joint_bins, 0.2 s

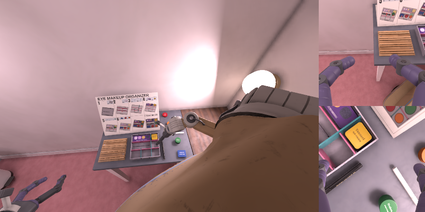R joints -11 28 -10 109 -45 -63 140, 310 -298 78, 35 3 -94, 27 -96 7, 126, tips 0 -74 146, 0 74 146. L joints 9 57 -32 129 -34 -35 158, 390 215 260, 62 -44 -64, -58 -81 0, 52, tips 0 34 146, 0 -34 146. Torso joints 666. Base. Head -41 48. Camera 72 -52 754, 50 -44 -74, -66 -75 0

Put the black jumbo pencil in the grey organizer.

115 139 124 136 145 149 110 255 128 128 128 128 128 128 128 128 128 128 128 128 128 105 128 128 128 128 128 128 128 128 128 128 128 128
